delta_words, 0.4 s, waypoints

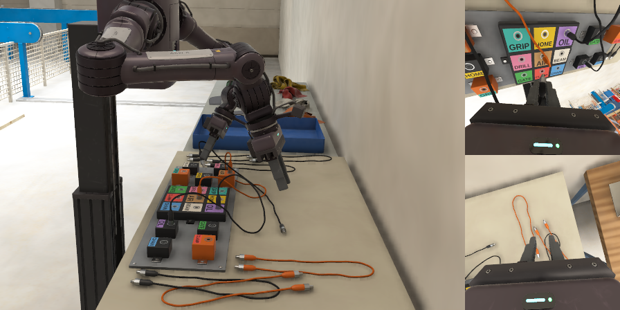R 122 419 1119, 36 93 -8, -23 0 -97, 25. L -76 516 1601, -42 85 -32, -7 -38 -92, 14. Base. Camera 670, 1 31 95, 100 -2 0

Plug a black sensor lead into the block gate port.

R right 0 L left 58 down 43 away 23 tipaway 21 ccw 13 tipleft 14 close 14 B500500500
